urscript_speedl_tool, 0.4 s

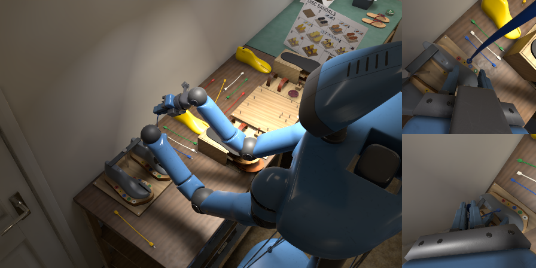R -174 1167 1173, -74 61 28, 67 72 19, 11. L -178 1307 1110, 3 86 52, 100 -2 -4, 46. Base. Camera 2285, 0 75 67, 100 0 0

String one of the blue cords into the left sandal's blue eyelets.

speedl(in_tool([0.000, 0.000, 0.000, 0.00, 0.00, 0.00]), a=5) # right
rq_move(255) # right
speedl(in_tool([0.041, -0.012, 0.024, -0.12, 0.03, 0.20]), a=5) # left
rq_move(179) # left
set_base([0.000, 0.000, 0.000])
